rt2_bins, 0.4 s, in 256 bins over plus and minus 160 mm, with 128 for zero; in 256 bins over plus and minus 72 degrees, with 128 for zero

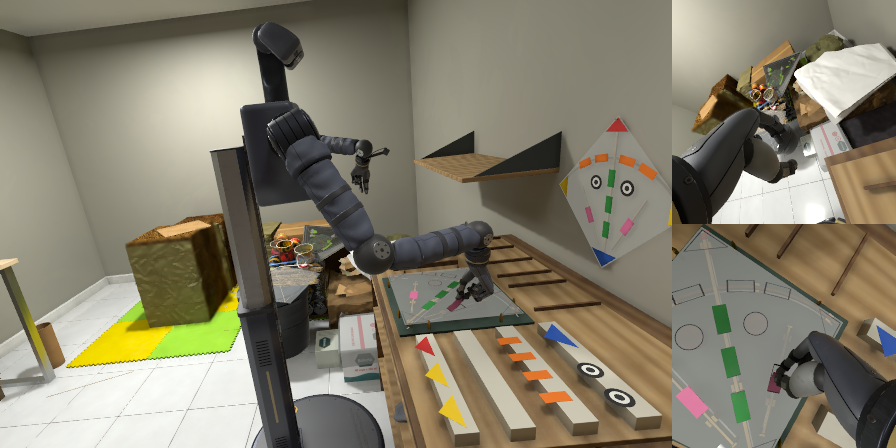R 495 -221 908, -52 28 -80, 82 -9 -57, 0, tips 15 39 124, 17 51 125, 7 45 63, -10 42 56, -22 41 51. L 400 440 1143, 0 0 -100, 0 -100 0, 33, tips 15 -23 125, 24 -71 126, 6 -71 125, -10 -40 66, -21 -39 59. Base. Camera 19 -1043 1427, 15 95 -27, 98 -18 -11

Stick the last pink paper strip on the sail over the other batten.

0 126 128 122 131 102 129 254 128 126 129 127 131 129 128 127 132 128 127 131 129 127 131 128 128 128 128 128 128 168 128 128 128 128 128 128 128 128 128 128 128 128 128 128 128 128 128 128
